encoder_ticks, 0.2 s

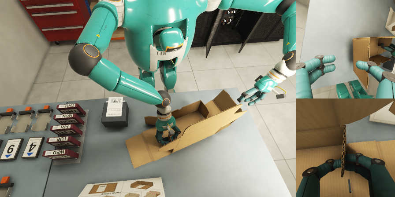R joints 98 45 -114 103 -131 48 10, 531 -127 29, 50 3 -87, 6 -100 0, 0, tips 0 -11 130, 12 6 132, -12 4 130. L joints 68 78 -67 99 -69 56 -60, 483 246 127, 14 -49 -86, -1 -87 49, 45, tips 0 32 130, 12 -30 130, -12 -30 130. Torso joints 484. Base. Camera 690 -252 717, -52 12 -85, 27 96 -3
3161,2560,753,3219,560,2596,2158,0,0,-11,130,12,6,132,-12,4,130,2818,2931,1288,3179,1260,2681,1362,45,0,32,130,12,-30,130,-12,-30,130,484,0,0,2048

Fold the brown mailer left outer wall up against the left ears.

3158,2559,752,3216,557,2593,2157,0,0,-2,124,12,-3,125,-12,-5,125,2798,2940,1243,3223,1219,2604,1410,45,0,31,129,12,-30,130,-12,-31,131,484,0,0,2048
